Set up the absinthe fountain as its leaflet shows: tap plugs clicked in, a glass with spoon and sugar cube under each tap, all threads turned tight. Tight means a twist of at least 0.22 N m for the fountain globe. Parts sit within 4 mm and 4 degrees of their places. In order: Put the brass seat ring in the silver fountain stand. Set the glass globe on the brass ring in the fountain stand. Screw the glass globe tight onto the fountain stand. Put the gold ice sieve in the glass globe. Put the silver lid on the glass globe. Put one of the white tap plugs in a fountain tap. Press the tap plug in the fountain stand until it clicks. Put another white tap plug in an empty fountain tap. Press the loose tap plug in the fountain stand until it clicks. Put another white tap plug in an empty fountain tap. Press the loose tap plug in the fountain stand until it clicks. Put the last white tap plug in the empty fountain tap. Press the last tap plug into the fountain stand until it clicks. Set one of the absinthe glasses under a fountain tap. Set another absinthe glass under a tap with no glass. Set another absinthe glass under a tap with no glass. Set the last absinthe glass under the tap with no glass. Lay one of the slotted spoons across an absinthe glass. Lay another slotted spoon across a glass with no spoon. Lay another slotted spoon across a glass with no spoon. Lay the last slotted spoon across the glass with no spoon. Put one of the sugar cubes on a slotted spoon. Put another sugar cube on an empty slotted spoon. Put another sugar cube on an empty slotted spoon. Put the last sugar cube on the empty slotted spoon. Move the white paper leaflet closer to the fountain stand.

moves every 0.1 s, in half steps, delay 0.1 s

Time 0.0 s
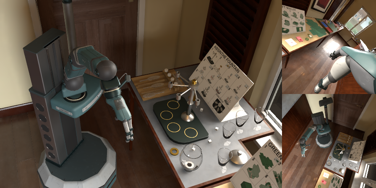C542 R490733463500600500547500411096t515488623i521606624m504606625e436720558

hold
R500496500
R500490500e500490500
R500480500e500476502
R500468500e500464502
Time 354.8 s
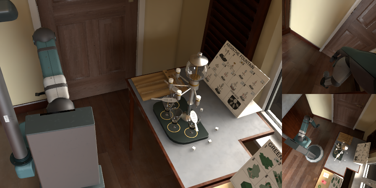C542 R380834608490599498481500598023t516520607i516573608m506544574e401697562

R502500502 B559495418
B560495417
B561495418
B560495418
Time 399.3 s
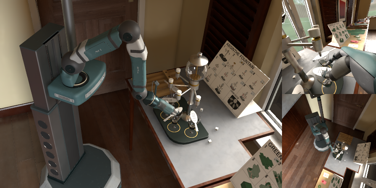C542 R555806562557568546561502421014t516527624i515567625m507543574e491685562

R474468478508510513500
R485482482513512522500
R494494485519514532500
R496500486524520541500
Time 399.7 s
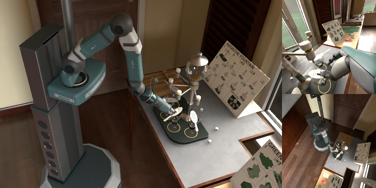C542 R550800558554570546554513417014t516527624i515567625m507543574e483676560

R496502486525522543500
R496500488520520539500
R497500490512512528500
R499500494506506513500
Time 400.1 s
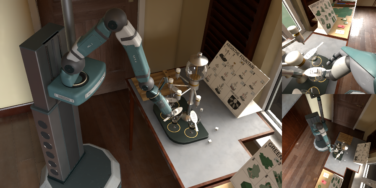C542 R548800556540576552533541415014t516527624i515567625m507543574e477671560

hold
hold
hold
B503500501
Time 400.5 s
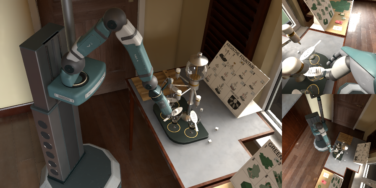C542 R548800555537577552528544415014t516527624i515567625m507543574e477671560

B511500501
B523500498
B536499493
B546499489
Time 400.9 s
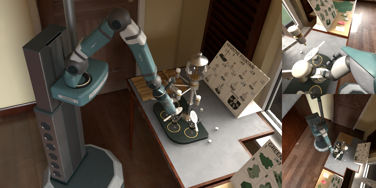C542 R555800556536577553531544416014t516527624i515567625m507543574e482671560

B554498491
B560498492
B563498495
B563498497
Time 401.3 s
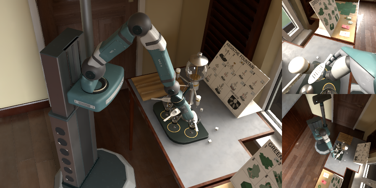C542 R578800546536577553530544416014t516527624i515567625m507543574e503671551

B561497498
B556497499
B549498502
B540498504
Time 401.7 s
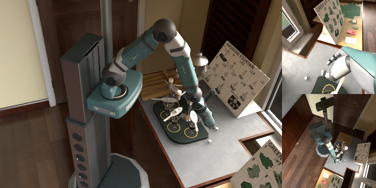C542 R602800536536577553530544416014t516527624i515567625m507543574e527671541

B529498503
R496498501 B517498503
hold
B501498502
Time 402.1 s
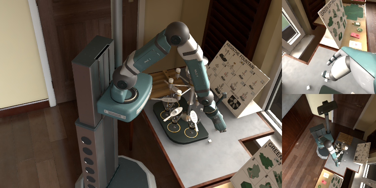C542 R612801532536577553530545416014t516527624i515567625m507543574e540671536

B501498501
B503498501
B504498501
B505498501
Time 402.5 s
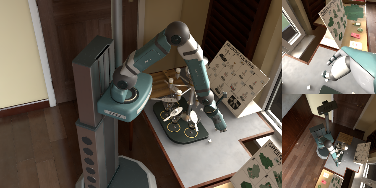C542 R613800532536577553530544416014t516527624i515567625m507543574e541671536

B505498501
B506498501
B507498501
B508498502
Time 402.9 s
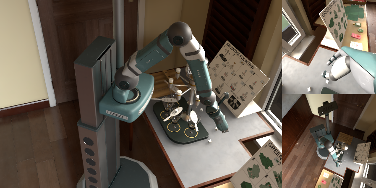C542 R615800531536577553530544416014t516527624i515567625m507543574e543671535

B509498503
B510498503
B510498503
B510498504
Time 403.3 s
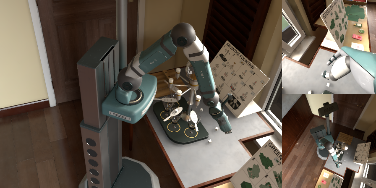C542 R618800529536577553530544416014t516527624i515567625m507543574e546671533

B510498504
B510498505
B511498505
B511498505
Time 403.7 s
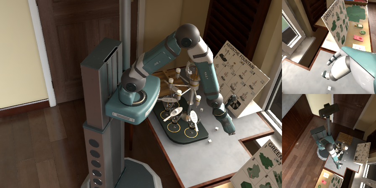C542 R623800528536577553530544416014t516527624i515567625m507543574e551671532

B511498507
B510498507
B510498506
B510498505
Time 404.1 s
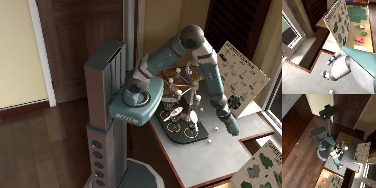C542 R627800526536577553530544416014t516527624i515567625m507543574e555671530

B510498505
B509498506
B508498506
B508498505
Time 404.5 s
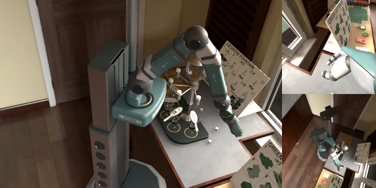C542 R630800525536577553531544416014t516527624i515567625m507543574e558671529

B507498503
B506498503
B505498502
B504498502
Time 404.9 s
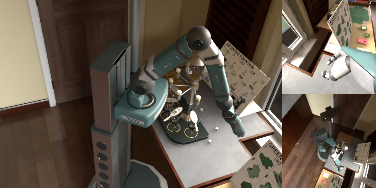C542 R633800525535577553531544416014t516527624i515567625m507543574e561671528

hold
B502498500
hold
hold
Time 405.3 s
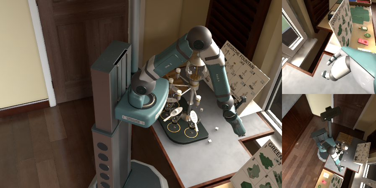C542 R634800525535577554531544416014t516527624i515567625m507543574e562671528

B502498499
B503498499
B504498500
B505498501
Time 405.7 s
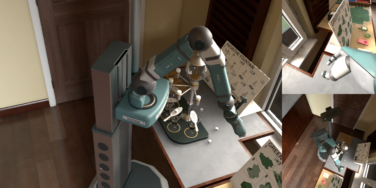C542 R634800525535577554531544416014t516527624i515567625m507543574e563671527

B505498502
B505498503
B506498502
B506498501
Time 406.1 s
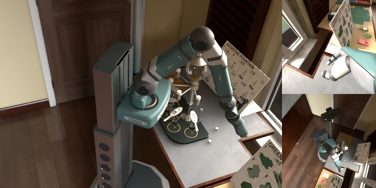C542 R636800524535577554531544416014t516527624i515567625m507543574e564671527

B505498502
B505498502
B505498501
B504498501
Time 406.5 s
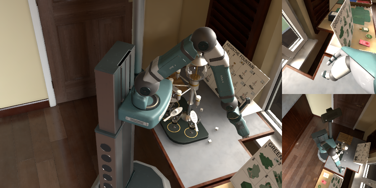C542 R638800523535577554531544416014t516527624i515567625m507543574e566671526

B503498501
B503498500
hold
B501498503
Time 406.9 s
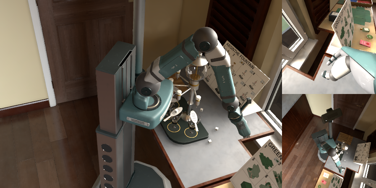C542 R639800524535577554532544416014t516527624i515567625m507543574e568671526

B500498512
B500498527
R500500502 B501498542
R500500502 B501498554
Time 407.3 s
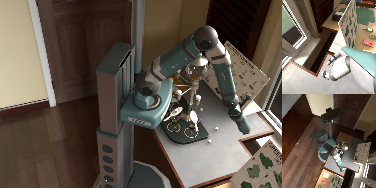C542 R640800532532577556537544418014t516527624i515567625m507543574e568671529

B501498564
B501498568
R498500500500498500500 B501498570
B501498567
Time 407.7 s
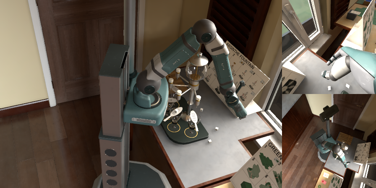C542 R638800560520577561552544427014t516527624i515567625m507543574e569671542

B502498561
B503498552
B503498541
B502498527
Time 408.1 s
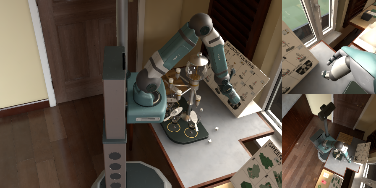C542 R633800583509577563564544437014t516527624i515567625m507543574e567671554

R500498498
R502498498
hold
R500500500500500500500
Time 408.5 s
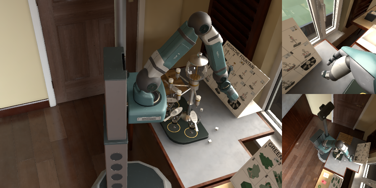C542 R632800587507577564566544439014t516527624i515567625m507543574e566671557

hold
R500500500
hold
hold
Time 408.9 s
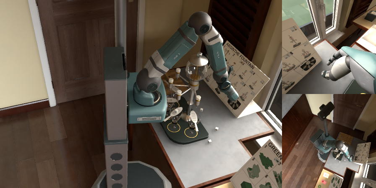C542 R632800587507577563566544439014t516527624i515567625m507543574e567671557

hold
R499510494500506512500t500497500i500503500 B500500500
R498520486498514525500
R498534476497522537500
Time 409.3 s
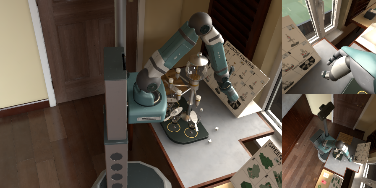C542 R631802587504578563561548437016t516525624i515568625m507543574e567671557

R497544470495530549500
R497554464491538560500
R496560460486544567500
R498564458482546569500
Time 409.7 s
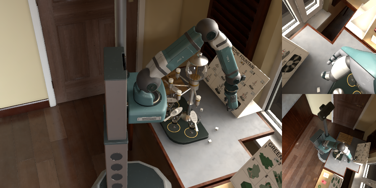C542 R630812580489580559522560423018t515524624i515570625m507543575e575679557

R496566458478544570500
R494566460474544569500
R494566462470542567500
R495562464469536563500
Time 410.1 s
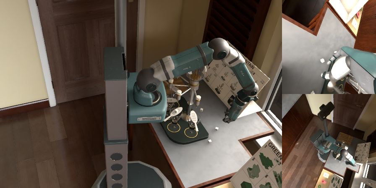C542 R629826570466579552465541416018t515524624i515570625m507543575e592702556

R495556468472528555500
R496546472476522544500
R495534481483516533500
R497518490491508518500
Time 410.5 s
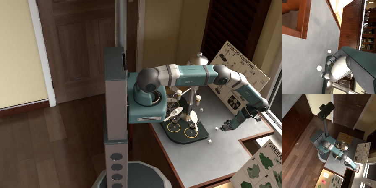C542 R627837563448572545439505421018t515524624i515570625m507543575e600737554

hold
hold
hold
R496506503500498500500
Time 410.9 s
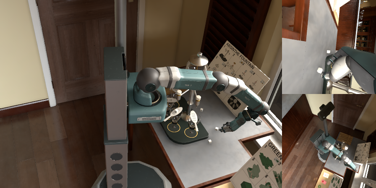C542 R627839562445571544437500422018t515524624i515570625m507543575e600747553

R489514508
R486520512500496500500
R484520515502496500500
R486518512500496500500
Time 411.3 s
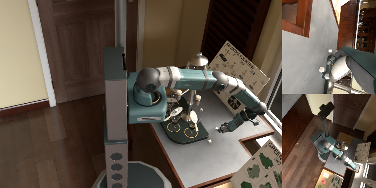C542 R625842564444571543439500421018t515524624i515570625m507543575e600748554

R489514510500498500500
R491512505500498500500
R492508503
R494506503
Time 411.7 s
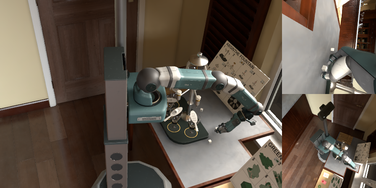C542 R622845566443571542440500420018t515524624i515570625m507543575e599748556

R497504505500498500500
hold
hold
R500500498
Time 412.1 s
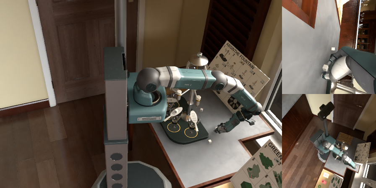C542 R621846567443571542441500419018t515524624i515570625m507543575e599749557

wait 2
R500500500
Rt500506500i500495500
hold
Ri500495500
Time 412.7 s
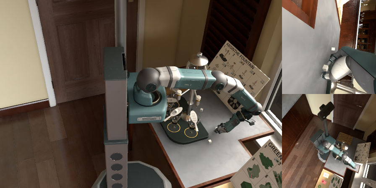C542 R621846566443571542441500419017t516525624i515569626m507543575e599749557

Rt499505500i500494500
Ri500495500
Rt500504500i501494500
Rt500504500i501494500
